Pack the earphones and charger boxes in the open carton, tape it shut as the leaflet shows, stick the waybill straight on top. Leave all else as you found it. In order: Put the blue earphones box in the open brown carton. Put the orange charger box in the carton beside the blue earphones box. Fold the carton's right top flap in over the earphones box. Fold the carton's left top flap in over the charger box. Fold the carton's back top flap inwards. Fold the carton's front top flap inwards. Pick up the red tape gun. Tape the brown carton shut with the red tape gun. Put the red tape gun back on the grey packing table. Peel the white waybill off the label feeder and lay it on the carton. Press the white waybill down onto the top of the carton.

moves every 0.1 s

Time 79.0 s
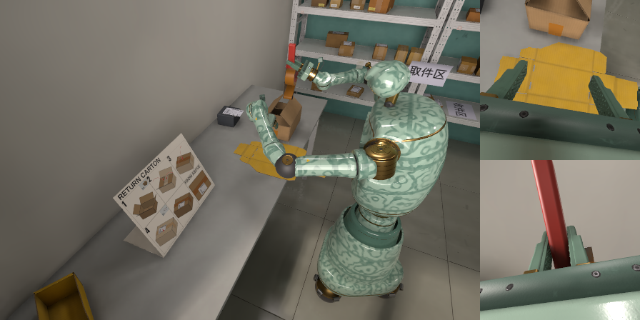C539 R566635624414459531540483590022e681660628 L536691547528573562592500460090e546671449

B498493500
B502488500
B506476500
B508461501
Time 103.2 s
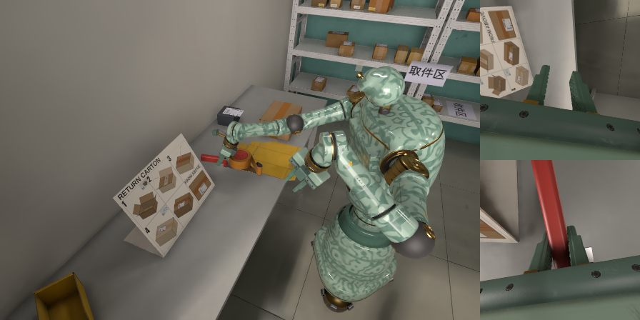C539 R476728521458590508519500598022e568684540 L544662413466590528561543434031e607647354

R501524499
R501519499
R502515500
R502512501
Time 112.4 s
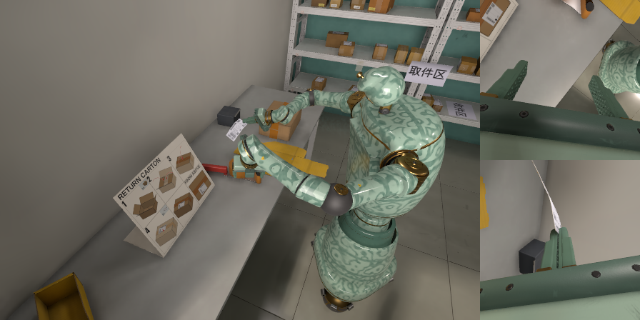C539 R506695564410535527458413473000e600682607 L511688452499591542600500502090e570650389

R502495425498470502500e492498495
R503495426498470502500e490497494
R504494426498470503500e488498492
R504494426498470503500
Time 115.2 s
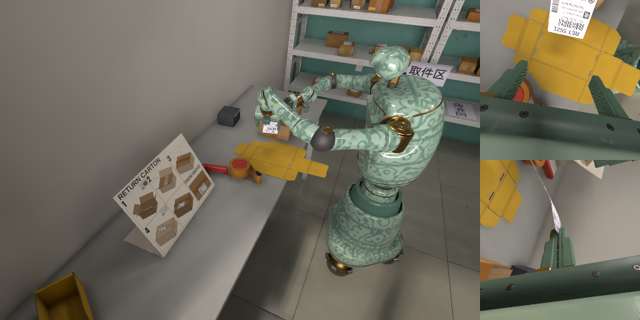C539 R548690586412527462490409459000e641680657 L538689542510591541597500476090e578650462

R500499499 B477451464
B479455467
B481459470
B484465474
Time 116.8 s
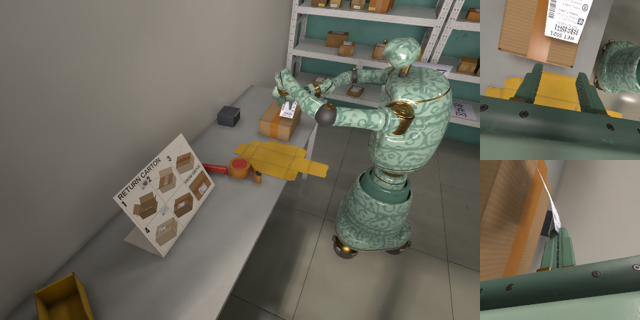C539 R577696627406527479482409461000e683685686 L562689587515591539593500463040e591650505

R499519500 L511523530
R501516502 L514529539500501500500
R502514503502500499500 L514529539500501500500
R503512505505500498500 L513529535
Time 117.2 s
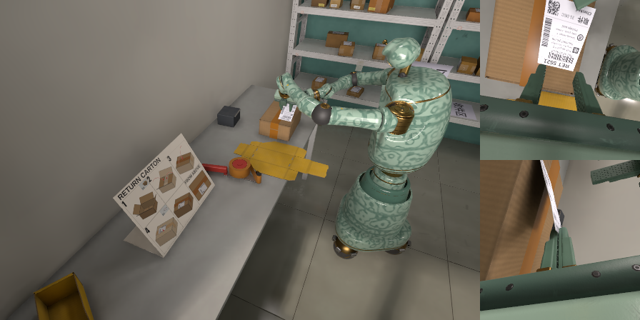C539 R577703628406528481481410460000e684689684 L567701603517591538592500461041e591656516

R504513507507500497500 L511529530501501500500
R504513507508500496500 L508526521
R503512506508500496500 L505523513
R502507504506500497500 L503520507
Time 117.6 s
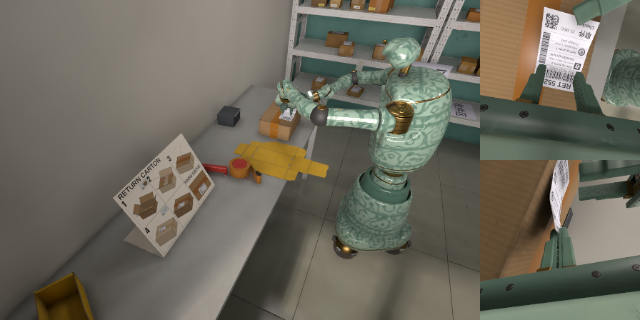C539 R578708631408535485477416450000e684688685 L570713611517591539592500460041e592663525

L503518505
L502515503
L501512501e500503501
hold
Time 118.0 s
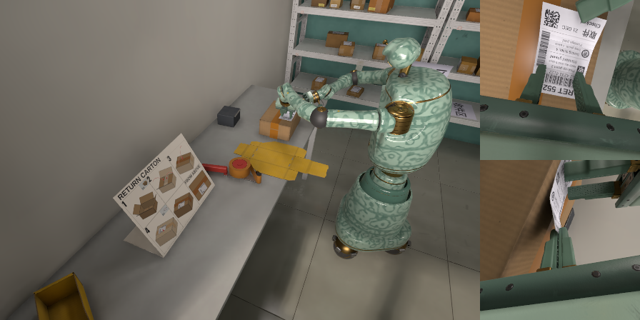C539 R578709631408536485476417449000e684687685 L570717612517590539592500460040e592665526

L500506499
hold
hold
R501500500500500500518
hold
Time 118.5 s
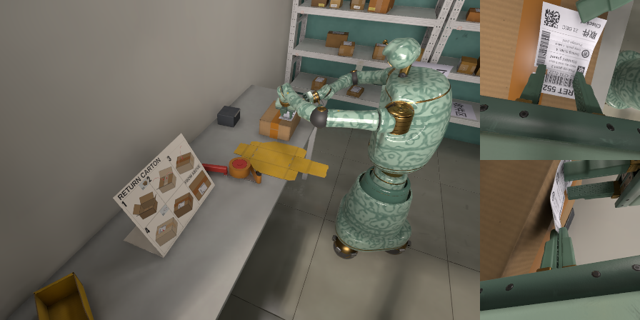C539 R578709631408536485476417449000e684687685 L570717612517590539592500460040e592665526

R500499500
hold
hold
R500500500
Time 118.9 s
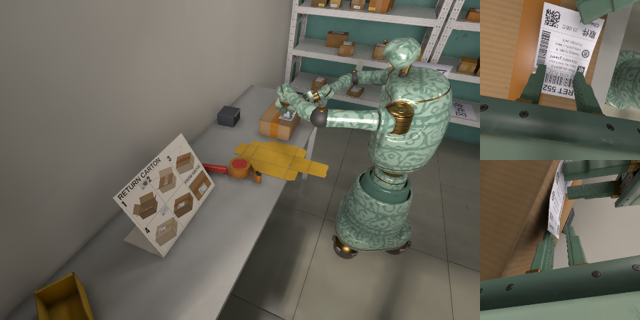C539 R578709631408536485476417449018e684687685 L570717612517590539592500460040e592665526

R503496505
R507490513
R509483519 L500502500
R510477521 L501497500
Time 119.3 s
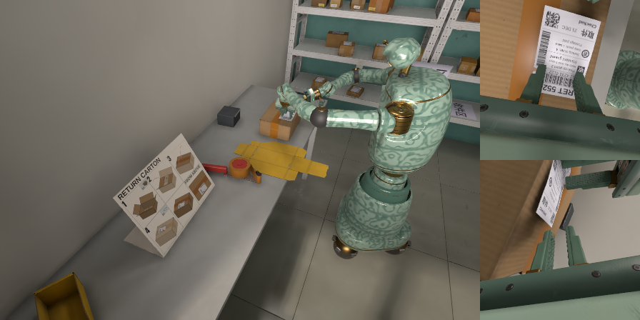C539 R580706635408536486476417449018e688684689 L570717612517590539592500460040e592665526

R510469522 L507494513
R511460522 L517494536
R511455523 L520500541
R511453524 L512508524
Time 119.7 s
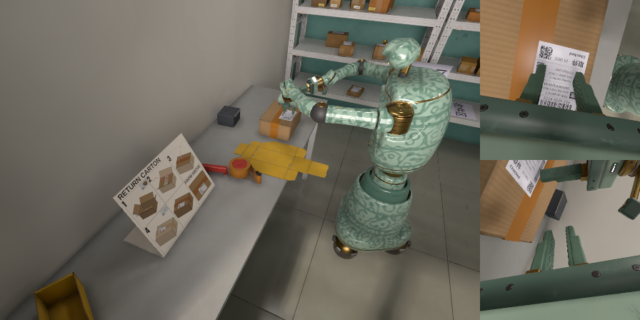C539 R585689645408536485476417450018e695672694 L575716623517591539592500460041e595665536

R508463517 L502509505
R504481507
L499503499
R499501501500501500500 L499497499
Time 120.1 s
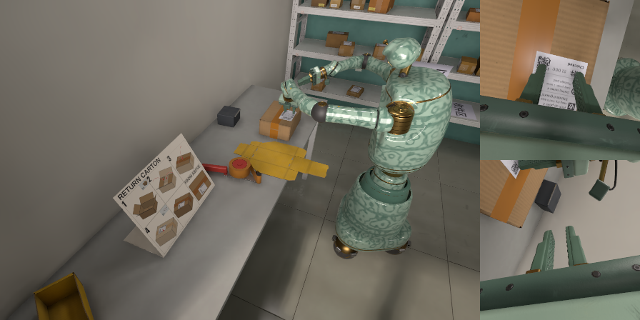C539 R587679650408536485476417449018e699665696 L576717625517590539592500460041e595665537

L503494506
L510494519
R501499500500500500500 L511501522
R501500500 L506508513
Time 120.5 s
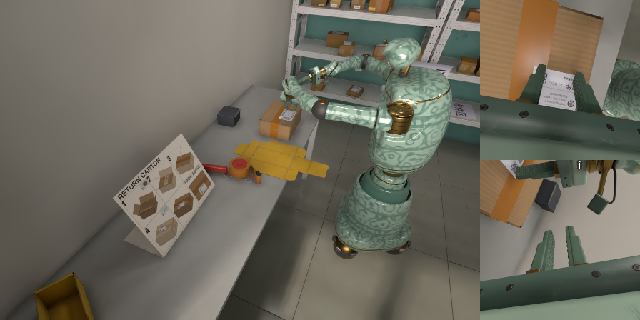C539 R587680650408536486476417450018e699665696 L579716631517591539592500460041e598665543

L501510503500500500500
hold
hold
hold
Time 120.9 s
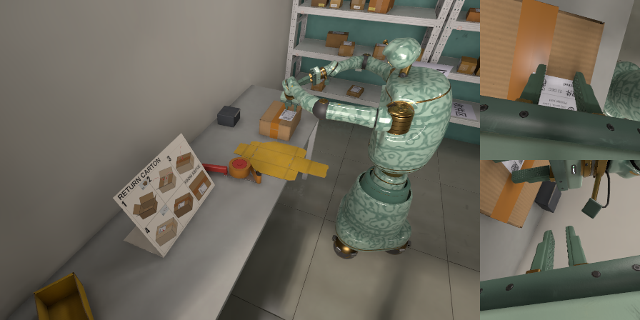C539 R587680650408536486476417450018e699665696 L579717632517590539592500460041e598666545

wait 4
R499500501
hold
hold
hold
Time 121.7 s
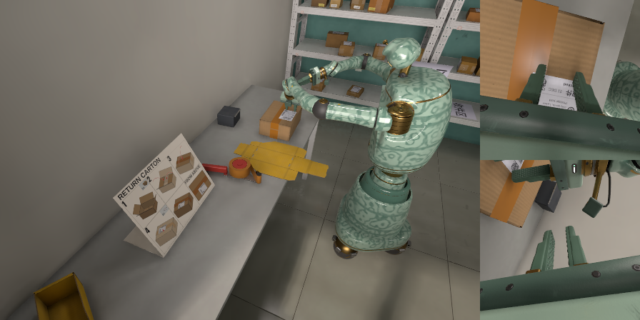C539 R587680650408536486476417450018e699665696 L579717632517590539592500460041e598666545

R500496500500500500540 L499485496499500501540
R500492500500500500540 L497467491499500501540e495478491
R500489499500500500540 L492460481500500501540e491475481
R501489499500500500522 L488470470500500501514e489483472
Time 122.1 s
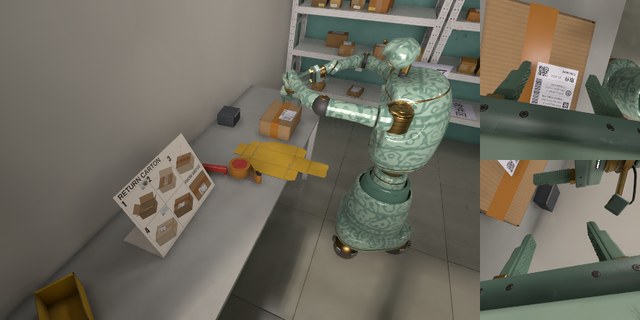C539 R587677650408536486476417450080e698664696 L577706626516591538592500460081e596659541

R500490499 L483477463e489489465
R500491500 L482479460e490490465
R501493500 L483479459e492491466
L483478459e494491467
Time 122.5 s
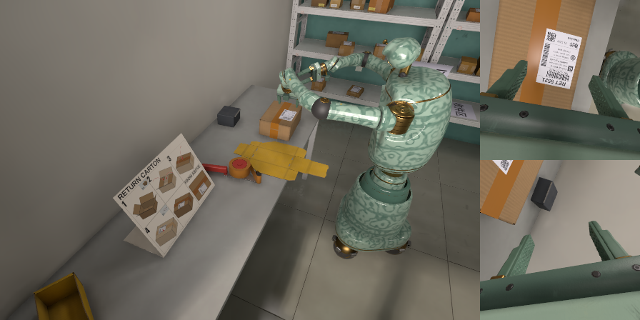C539 R587673650408536486476417450080e698662696 L569697610516591539592501461090e592654526

L482479459e496491468
L482480459e497491471
L482479460e499491473
L484481462e500492475
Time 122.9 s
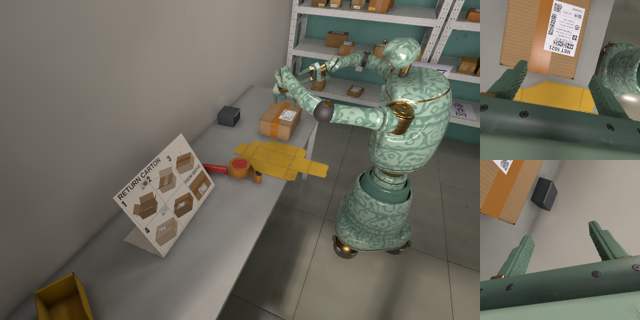C539 R587674650408536486476417450080e698662696 L563689595516591539592500460090e591651513

L490488476
hold
hold
hold
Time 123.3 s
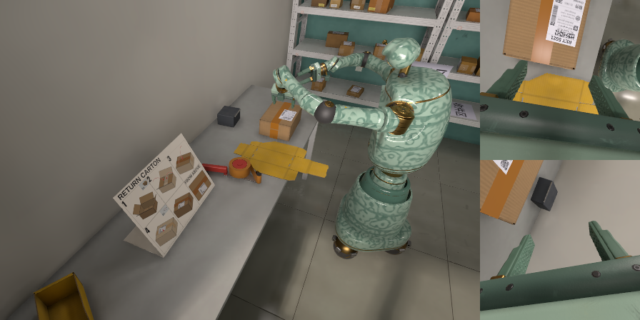C539 R587674650408536486476417450080e698662696 L560686589517591538592500460090e591649509

hold
hold
R501500499
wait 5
L501499499
hold
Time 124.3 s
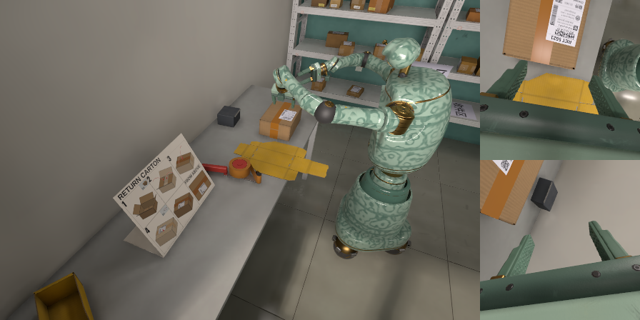C539 R587674650408536486476417450080e698662696 L560686589517591538592500460090e591649509

hold
hold
hold
hold
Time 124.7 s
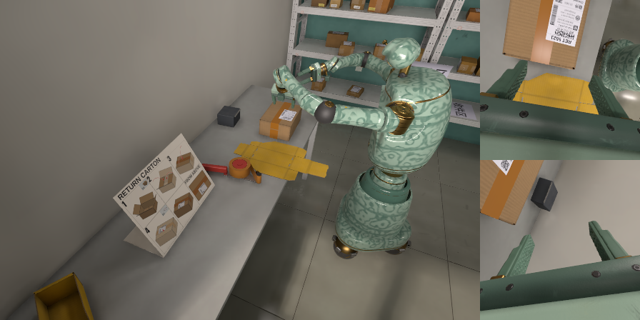C539 R587674650408536486476417450080e698662696 L560686589516591538592500460090e591649509

hold
hold
hold
hold
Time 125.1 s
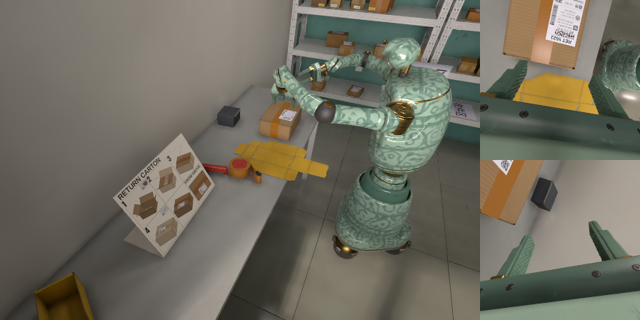C539 R587674650408536486476417450080e698662696 L560686589516591538592500460090e591649509

done
